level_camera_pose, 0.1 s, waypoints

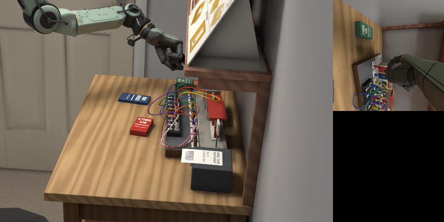R 64 737 1842, 23 65 -73, 95 0 30, 0, tips 42 94 114, 37 132 145, 7 48 78, -14 45 71. Camera 866, 2 44 90, 100 -5 0
R516684711523565427595500530000t500500500i500500500m500500500r500500500

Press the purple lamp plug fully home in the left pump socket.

R514672700518573434596500526000t500499499m500500499
